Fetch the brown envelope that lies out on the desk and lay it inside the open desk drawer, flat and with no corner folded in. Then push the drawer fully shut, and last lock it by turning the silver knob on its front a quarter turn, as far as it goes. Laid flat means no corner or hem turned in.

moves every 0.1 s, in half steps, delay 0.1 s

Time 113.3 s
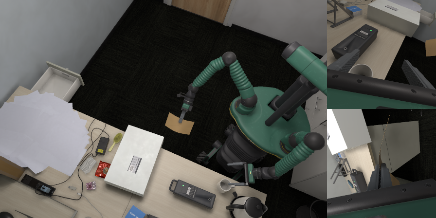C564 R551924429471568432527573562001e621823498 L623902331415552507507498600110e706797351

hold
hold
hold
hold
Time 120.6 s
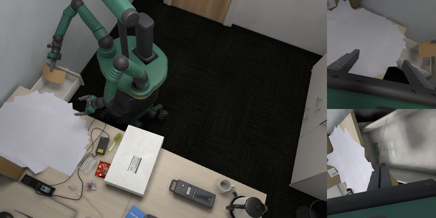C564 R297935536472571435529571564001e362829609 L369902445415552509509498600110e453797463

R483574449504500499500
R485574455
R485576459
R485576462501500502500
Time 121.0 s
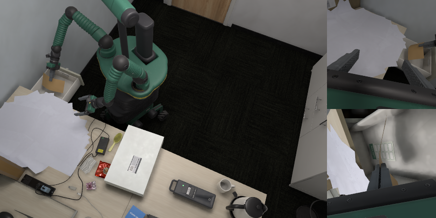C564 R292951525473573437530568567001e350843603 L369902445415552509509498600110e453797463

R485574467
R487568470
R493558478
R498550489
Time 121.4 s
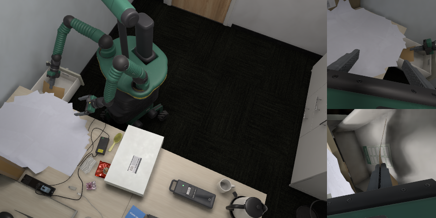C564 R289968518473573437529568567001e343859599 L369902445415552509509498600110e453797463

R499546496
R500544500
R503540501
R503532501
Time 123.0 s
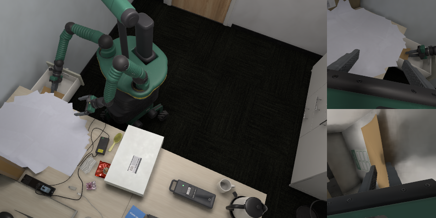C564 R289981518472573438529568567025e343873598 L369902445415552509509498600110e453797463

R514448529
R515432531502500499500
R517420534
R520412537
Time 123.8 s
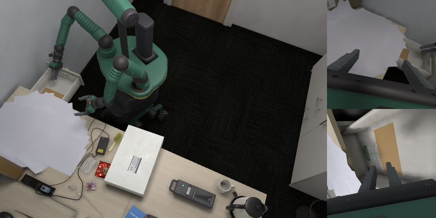C564 R296952533472574439530567567025e353844609 L369902445415552509509498600110e453797463

R509468518
hold
R503494501
hold
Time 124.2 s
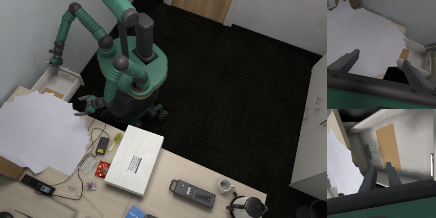C564 R298947536473574438530568567025e357837610 L369902445415552509509498600110e453797463

hold
R509494513496510493538
R514490529489520483500
R522486545485532474500
R527484556481540467500
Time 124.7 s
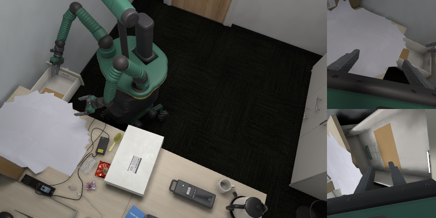C564 R299946539472573437538568563044e359837612 L369902445415552509509498600110e453797463

R531484561479544464500
R530486564478544462500
R531490561479544461500
R529496560481544460500
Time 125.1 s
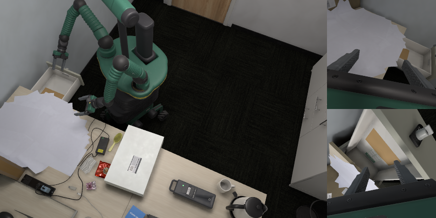C564 R304944552471571436571561536063e366832616 L369902445415552509509498600110e453797463

R528502558482544462500
R528504558482542462500
R527510556481542460500
R524518551482542462500
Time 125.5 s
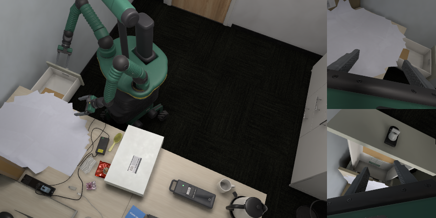C564 R310944565471570435592539502063e370829616 L369902445415552509509498600110e453797463

R519546536485536467500
R510572519489530472500
R505586508491526475500
R503580501491524479500
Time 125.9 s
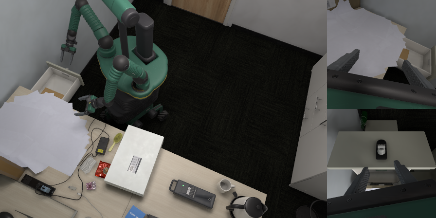C564 R313954573471570435595514473063e367835618 L369902445415552509509498600110e453797463

R496556483491518487500
R488530467493510493500
R480510455494504499500
R478500448493502504500
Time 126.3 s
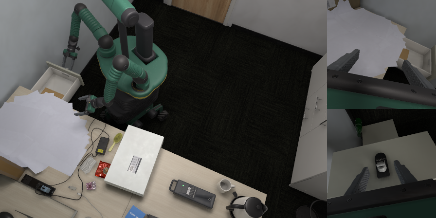C564 R312967570471569434592500460063e363848620 L369902445415552509509498600110e453797463

R475498440490500507500
R471496426484500508500
R464498412476500511500
R458498403473500513500
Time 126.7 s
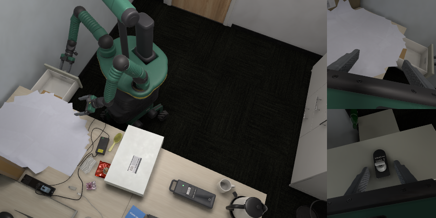C564 R307968557468563429592500460063e360855619 L369902445415552509509498600110e453797463

R456498400471500514500
R456496397471500514500
R458496399471502514500
R457496401471502514500
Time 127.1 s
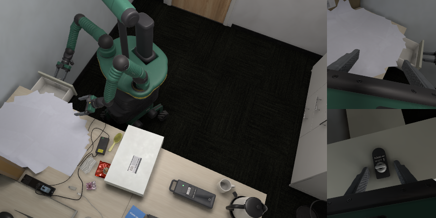C564 R297968537464543417592500460063e357873617 L369902445415552509509498600110e453797463

R457496401471500514500
R457496401473500513500
R458496403473502513500
R461496408474502512500
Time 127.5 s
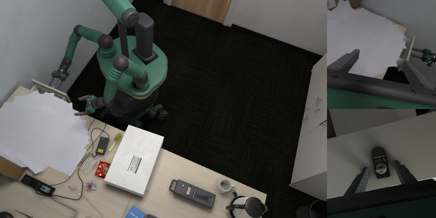C564 R288968516461521410592500460063e353892606 L369902445415552509509498600110e453797463

R466496419481500510500
R472496432486500507500
R479496447489502505500
R484498458493502504500
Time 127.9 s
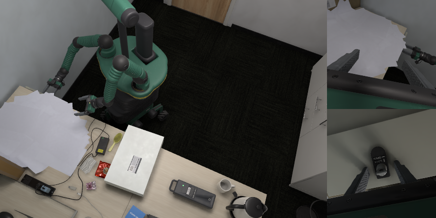C564 R281968498460504408592500460063e350906589 L369902445415552509509498600110e453797463

R491498475
hold
R500496500
hold
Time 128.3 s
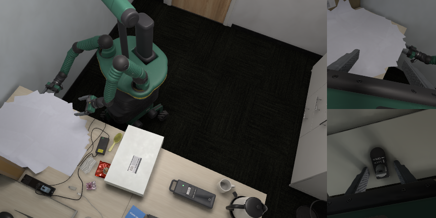C564 R278969492460500409591500460063e350909582 L369902445415552509509498600110e453797463

hold
hold
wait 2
R501496497
R498496494
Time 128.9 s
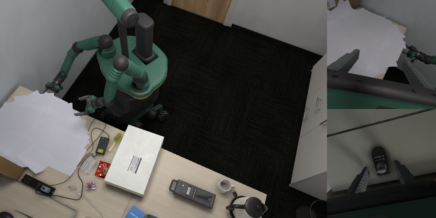C564 R278968493459500409591500459063e350909583 L369902445415552509509498600110e453797463

R498496489
R498496489
R498496489
R498496489
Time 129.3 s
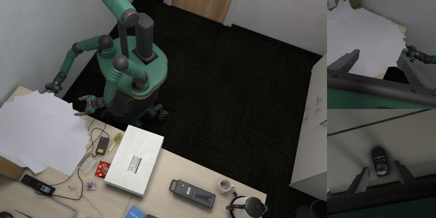C564 R277969491459500409591500459063e349909581 L369902445415552509509498600110e453797463

R497496488
R497496488
R498496489
R497496488
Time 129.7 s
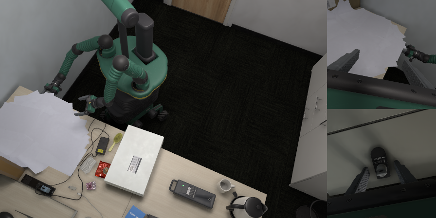C564 R276968489459500409591500459063e349910579 L369902445415552509509498600110e453797463

R495496484
R502496499500500500500
hold
hold
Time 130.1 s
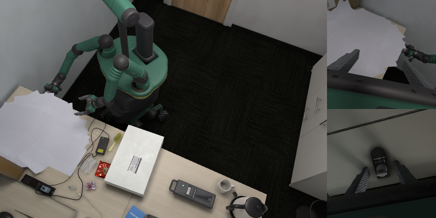C564 R276968489460500408592500460063e349910578 L369902445415552509509498600110e453797463

hold
hold
hold
R509496511
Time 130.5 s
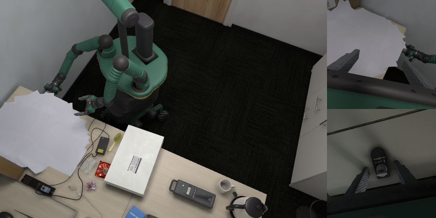C564 R276968489460500408592500460063e349910578 L369902445415552509509498600110e453797463

R514496522
R510496519
hold
R503496501
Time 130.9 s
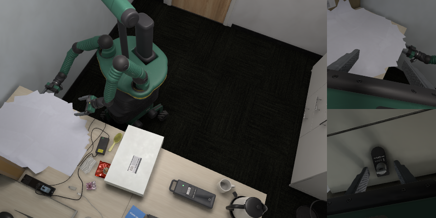C564 R278968492460500409591500460063e349909582 L369902445415552509509498600110e453797463

hold
R503494501500500500460
R503494501500500500460
R503494501500500500460
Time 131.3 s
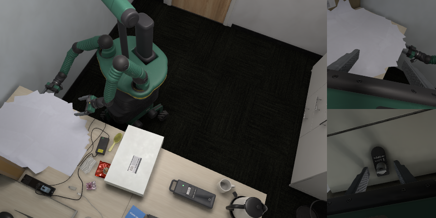C564 R278968492460500408592500460057e349909582 L369902445415552509509498600110e453797463

R502494499500500500460
R502496499500500500472
hold
R502496499499500498500
R502496499491500479500
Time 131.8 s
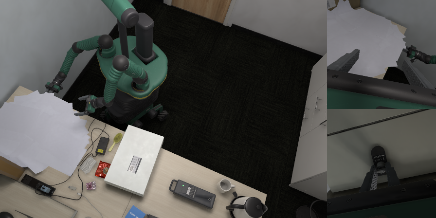C564 R278968492460500408592500460023e349909582 L369902445415552509509498600110e453797463

R502496499480500455500
R502496499469500434500
R503496498466500422500
R503496498462500417500
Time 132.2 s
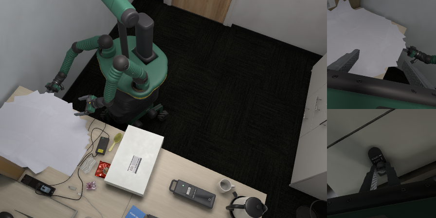C564 R278968492460500409587469462023e349908581 L369902445415552509509498600110e453797463

R503496498462500417500
R504496499462500417500
R506494498465500420500
R506494498468500425500
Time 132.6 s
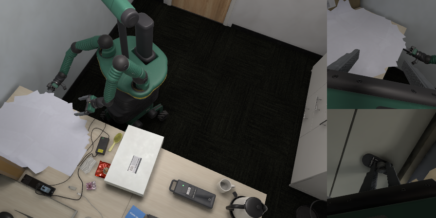C564 R278968492459500409551417477023e347907580 L369902445415552509509498600110e453797463

R506494498472500435500
R506494498477498446500
R505492497481498457500
R505492497486498471500
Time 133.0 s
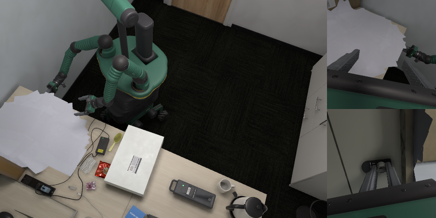C564 R278969492459501409505400497023e346906580 L369902445415552509509498600110e453797463

R505492497490500481500
hold
R503492498498498497500
hold
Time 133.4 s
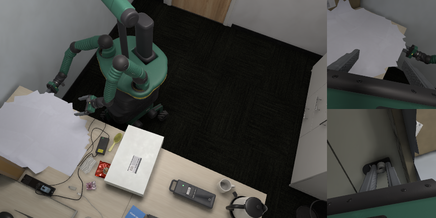C564 R278969492459501409489401504023e346905579 L369902445415552509509498600110e453797463

hold
R503492498500500500527
hold
hold
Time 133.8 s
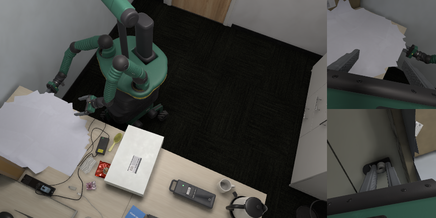C564 R278969492460501408489401504023e346905579 L369902445415552509509498600110e453797463

hold
R505498504
R511496521
R520496542
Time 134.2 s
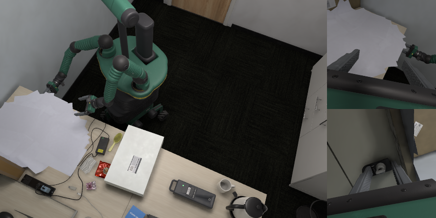C564 R278968492460501408489401504050e346905579 L369902445415552509509498600110e453797463

R531496566
R538496580
R540496584
R538496580
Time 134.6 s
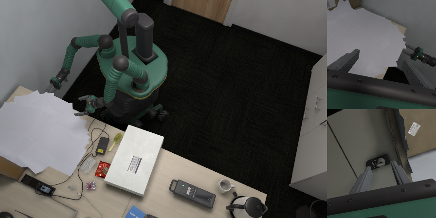C564 R283968505459501409489401504050e348902590 L369902445415552509509498600110e453797463

R530496564
R522496545
R514496522
R507496507
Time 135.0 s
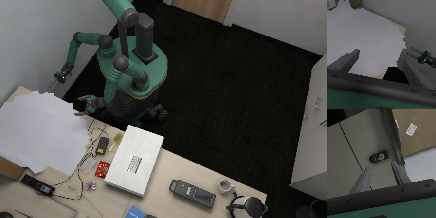C564 R290968518459501409489401504050e351899599 L369902445415552509509498600110e453797463

hold
hold
R502496499
hold
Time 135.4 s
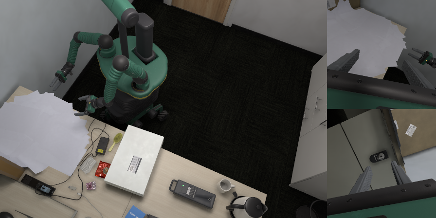C564 R290968519460501408489401504050e352899600 L369902445415552509509498600110e453797463

hold
hold
hold
hold
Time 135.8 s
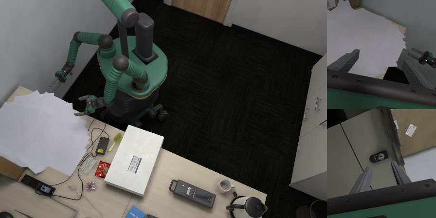C564 R290968519460501408489401504050e352899600 L369902445415552509509498600110e453797463

done
